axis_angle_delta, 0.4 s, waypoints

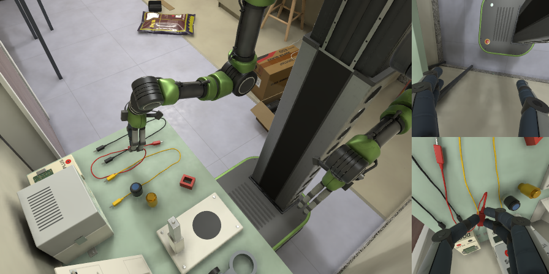R 486 -257 109, 35 19 -92, 11 96 24, 5, tips 0 -9 144, 12 15 146, -12 11 147. L 93 220 67, 20 0 -98, -98 0 -20, 126, tips 0 75 145, 12 -74 147, -12 -74 147. Base. Camera 624 283 873, -38 -46 -81, -81 59 4

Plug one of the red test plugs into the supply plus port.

right position: 3.4 1.2 0.6; rotation: -0.47 0.39 0.79 28.5; gripper: 0.0; thumb: 0.0 1.4 -0.7; index: 0.0 -1.4 -0.5; middle: 0.0 -1.4 -0.6
left position: 0.0 0.0 0.0
base: 0.0 0.0 0.0
